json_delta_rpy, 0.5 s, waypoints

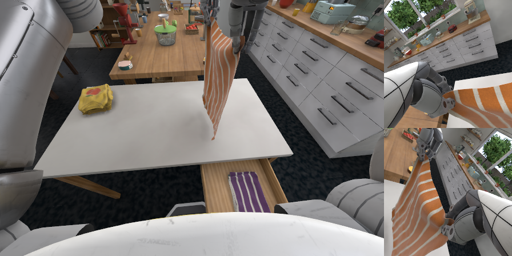R 513 -170 1260, 2 -13 -99, 81 -58 9, 0, tips 19 50 132, 25 60 136, 6 56 134, -11 53 132. L 769 -134 1258, 0 -12 -99, -51 85 -11, 0, tips 18 -47 133, 26 -58 135, 6 -56 135, -11 -52 132. Base. Camera 131 -8 1413, 60 -5 -80, -9 -100 0

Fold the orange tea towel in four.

{"right": {"position": {"x": -2.3, "y": -40.2, "z": -17.6}, "rotation": {"roll": -3.8, "pitch": -1.5, "yaw": -6.9}, "thumb": {"thumb_x": 0.9, "thumb_y": 15.8, "thumb_z": -7.8}, "index": {"index_x": -2.9, "index_y": -14.3, "index_z": -6.0}, "middle": {"middle_x": -0.2, "middle_y": -5.2, "middle_z": -2.4}}, "left": {"position": {"x": -0.8, "y": -43.6, "z": -17.6}, "rotation": {"roll": -4.7, "pitch": -0.2, "yaw": 5.1}, "thumb": {"thumb_x": 1.0, "thumb_y": -17.9, "thumb_z": -8.0}, "index": {"index_x": -2.9, "index_y": 11.3, "index_z": -4.7}, "middle": {"middle_x": -0.3, "middle_y": 4.7, "middle_z": -3.0}}, "base": {"forward": 0.1, "left": 0.0, "turn_left": 0.0}}
